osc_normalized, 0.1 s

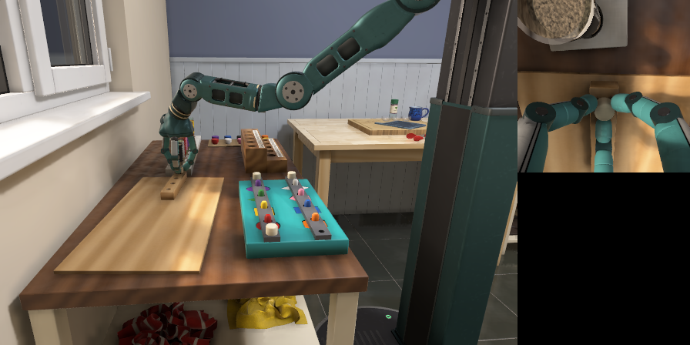R 642 -186 851, 1 0 -100, -83 56 -1, 19, tips 0 -17 153, 16 9 153, -16 9 152. Base. Camera 517 827 1154, -10 -95 -31, -99 11 1

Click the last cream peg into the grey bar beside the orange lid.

[0.000, 0.000, 0.010, 0.000, 0.000, 0.000, 0.82, 0.000, 0.033, -0.027, -0.039, -0.025, -0.038, 0.037, -0.020, -0.039, 0.000, 0.000, 0.000]
